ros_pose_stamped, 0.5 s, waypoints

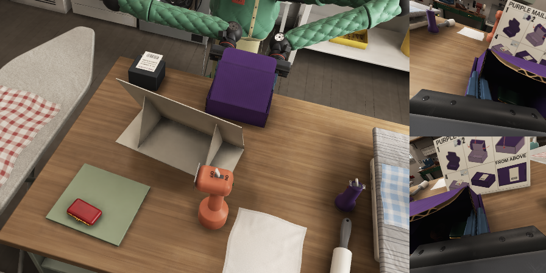R 776 -81 106, 93 -13 -34, -15 -99 -4, 2. L 801 126 106, 94 -9 -34, -9 -100 4, 2. Base. Camera 1940 -70 1060, -66 -2 -75, -13 99 9
right_pose: {position: {x: 0.7763, y: -0.0810, z: 0.1063}, orientation: {x: 0.816, y: -0.072, z: 0.572, w: 0.028}}
right_gripper: {position: 0.0021}
left_pose: {position: {x: 0.8009, y: 0.1265, z: 0.1058}, orientation: {x: 0.818, y: -0.023, z: 0.573, w: 0.042}}
left_gripper: {position: 0.0021}
base: {forward: 0.0000, left: 0.0000, turn_left: 0.000}

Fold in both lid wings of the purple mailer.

right_pose: {position: {x: 0.7765, y: -0.0806, z: 0.1057}, orientation: {x: 0.816, y: -0.072, z: 0.573, w: 0.028}}
right_gripper: {position: 0.0566}
left_pose: {position: {x: 0.8012, y: 0.1262, z: 0.1053}, orientation: {x: 0.819, y: -0.023, z: 0.572, w: 0.041}}
left_gripper: {position: 0.0000}
